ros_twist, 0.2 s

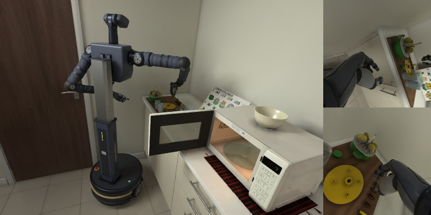R 416 -410 133, 16 -2 -99, 59 80 8, 14, tips 15 32 125, 24 61 125, 6 61 126, -10 41 66, -21 39 60. L 240 9 61, -1 -98 -18, -84 -9 53, 10, tips 15 -30 124, 15 -64 125, 6 -44 74, -10 -40 66, -22 -39 59. Base. Camera -1109 -837 701, 86 30 -41, 36 -93 6

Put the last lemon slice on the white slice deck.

right_twist: {linear: {x: 0.006, y: -0.212, z: -0.093}, angular: {x: 0.20, y: 0.16, z: -0.34}}
right_gripper: {position: 0.014}
right_thumb: {thumb_x: 0.000, thumb_y: 0.000, thumb_z: 0.000}
right_index: {index_x: 0.000, index_y: 0.000, index_z: 0.000}
right_middle: {middle_x: 0.000, middle_y: 0.000, middle_z: 0.000}
right_ring: {ring_x: 0.000, ring_y: 0.000, ring_z: 0.000}
right_little: {little_x: 0.000, little_y: 0.000, little_z: 0.000}
left_twist: {linear: {x: 0.000, y: 0.000, z: 0.000}, angular: {x: 0.00, y: 0.00, z: 0.00}}
left_gripper: {position: 0.010}
left_thumb: {thumb_x: 0.000, thumb_y: 0.000, thumb_z: 0.000}
left_index: {index_x: 0.000, index_y: 0.000, index_z: 0.000}
left_middle: {middle_x: 0.000, middle_y: 0.000, middle_z: 0.000}
left_ring: {ring_x: 0.000, ring_y: 0.000, ring_z: 0.000}
left_little: {little_x: 0.000, little_y: 0.000, little_z: 0.000}
cmd_vel: {linear: {x: 0.000, y: 0.000}, angular: {z: 0.00}}
